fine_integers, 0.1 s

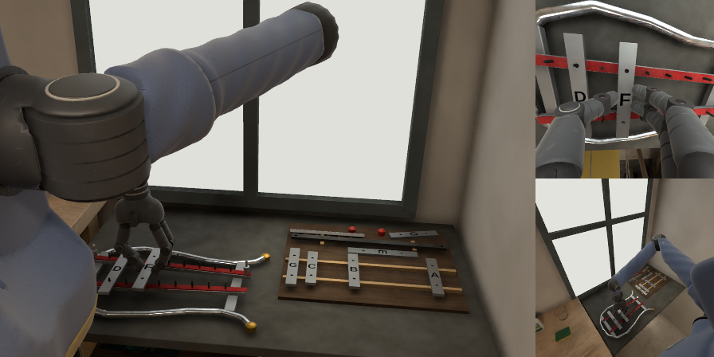R 584 -111 60, 0 -9 -100, 2 -100 9, 19, tips 0 -21 176, 15 21 178, -15 21 178. Base. Camera -580 -538 827, 90 11 -41, 13 -99 2
58360,-11121,5987,30535,379,0,1893,0,-2085,17621,1517,2056,17787,-1517,2060,17790,0,0,0

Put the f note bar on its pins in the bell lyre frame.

58352,-11136,5519,30528,380,20,429,0,-68,16811,1517,375,17185,-1517,372,17187,11,-7,-2
